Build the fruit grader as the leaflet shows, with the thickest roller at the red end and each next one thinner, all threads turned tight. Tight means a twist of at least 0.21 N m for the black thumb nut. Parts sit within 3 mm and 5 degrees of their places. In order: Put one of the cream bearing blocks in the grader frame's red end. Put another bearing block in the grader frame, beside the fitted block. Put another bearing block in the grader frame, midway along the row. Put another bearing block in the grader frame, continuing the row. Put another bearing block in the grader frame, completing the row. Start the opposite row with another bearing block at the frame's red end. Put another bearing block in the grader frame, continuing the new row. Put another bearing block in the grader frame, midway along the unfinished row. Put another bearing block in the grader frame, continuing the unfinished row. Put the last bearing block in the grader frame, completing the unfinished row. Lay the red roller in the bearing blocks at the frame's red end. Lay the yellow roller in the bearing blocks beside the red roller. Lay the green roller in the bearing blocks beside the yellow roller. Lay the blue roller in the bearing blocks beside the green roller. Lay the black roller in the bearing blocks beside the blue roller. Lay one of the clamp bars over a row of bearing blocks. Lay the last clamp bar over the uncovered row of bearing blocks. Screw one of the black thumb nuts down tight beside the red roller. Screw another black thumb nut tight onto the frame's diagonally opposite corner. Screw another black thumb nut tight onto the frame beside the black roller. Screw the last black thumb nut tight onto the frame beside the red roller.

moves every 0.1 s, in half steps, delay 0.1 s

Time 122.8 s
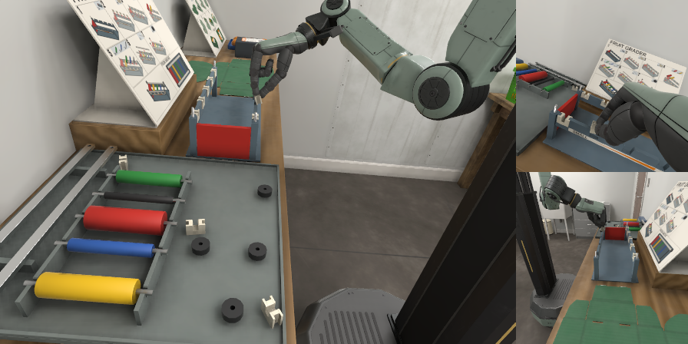C534 R504568444476592469403475502000t520550647i522566649m508554576r486552567e590544394

R497502499
R496502500
R496500502
R500500504
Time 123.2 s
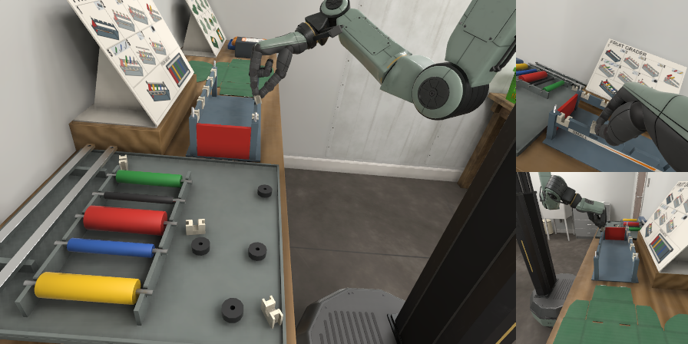C534 R504568444476592469403475502000t520550647i522566649m508554575r486552567e590544394

hold
R500504500
hold
hold
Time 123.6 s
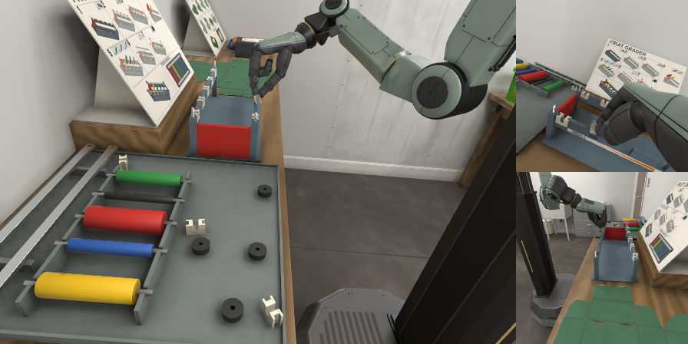C534 R504568445476592469403475502000t520550647i522566649m508554576r486552567e590544395

R502506499
R503502501
hold
R504502498
